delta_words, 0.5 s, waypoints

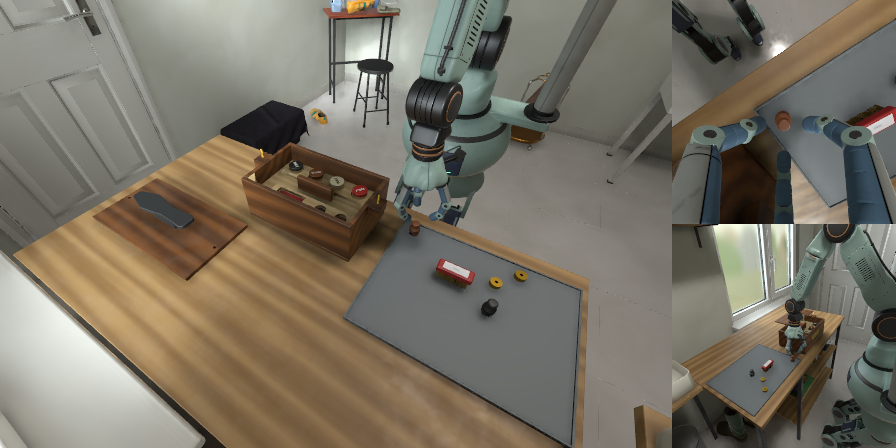R 197 480 501, 10 99 -4, -6 -3 -100, 47, tips 0 -32 146, 27 16 146, -27 15 146. Base. Camera 561, 1 72 69, 100 -1 0

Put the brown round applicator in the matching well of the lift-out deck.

R down 18 near 2 ccw 1 close 8t500504500i497497500m504498500 B500500500
